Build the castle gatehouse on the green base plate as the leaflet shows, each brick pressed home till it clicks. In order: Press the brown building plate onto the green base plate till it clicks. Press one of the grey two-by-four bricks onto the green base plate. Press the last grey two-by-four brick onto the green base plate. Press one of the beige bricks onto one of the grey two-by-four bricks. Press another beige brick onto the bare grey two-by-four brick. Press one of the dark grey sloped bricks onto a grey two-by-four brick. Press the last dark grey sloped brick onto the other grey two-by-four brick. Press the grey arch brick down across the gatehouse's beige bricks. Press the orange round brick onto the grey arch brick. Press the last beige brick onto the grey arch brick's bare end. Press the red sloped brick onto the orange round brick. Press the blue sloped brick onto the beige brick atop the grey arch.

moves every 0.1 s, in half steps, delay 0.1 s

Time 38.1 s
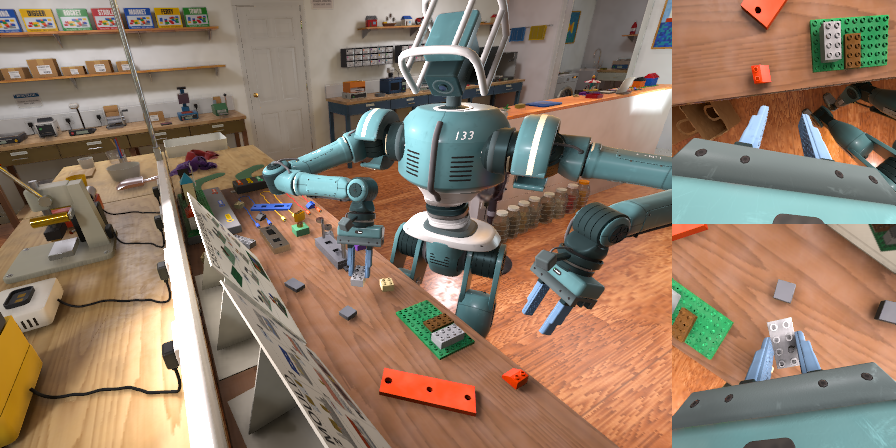C527 R512625430490595469405500532030e455579494 L592621378467594495487500599044e682563402

R575494458500556498500e570508381
R575504458500558498500e573482387
R576514456500556498500e579464395
R576522456500554498500e580456408
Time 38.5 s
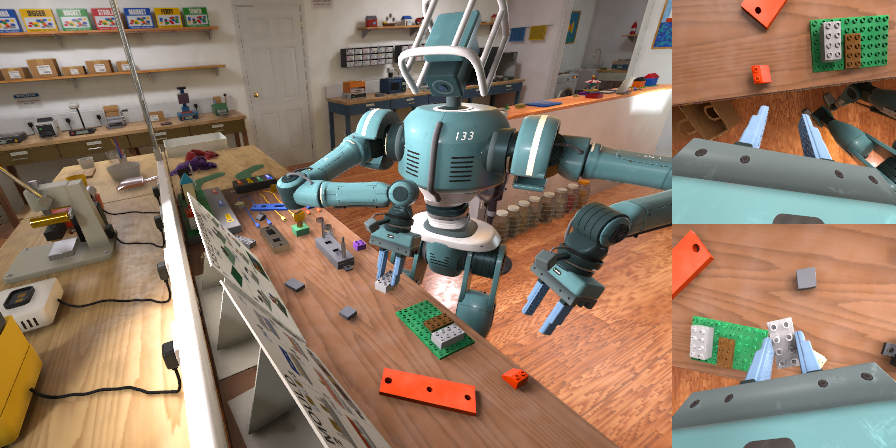C527 R529625420478594476427500569030e470580468 L592621378467594495487501599044e682563402

R568528462500546498500e578476429
R556532470500536500500e568504452
R540534478500524500500 L500500500
R521526488
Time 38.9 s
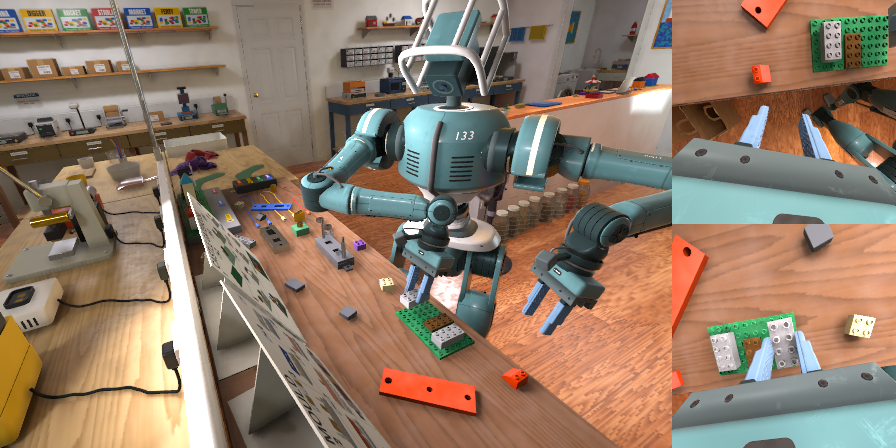C527 R542631412471594484452500588030e487575451 L592621378467594495487500599044e682563402

R510518494498502498500
R502512498
R500506498
hold
